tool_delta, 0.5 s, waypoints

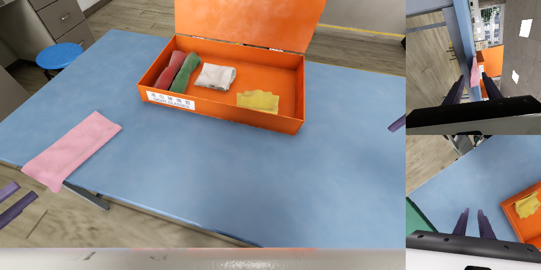R 358 264 193, 0 100 0, -55 0 83, 27. L -451 468 152, 57 4 82, 3 -100 3, 52. Base. Head 0 55. Camera 460, 0 82 57, 100 0 0

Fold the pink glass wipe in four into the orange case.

R500500500 L502502536499500499500 B500500500
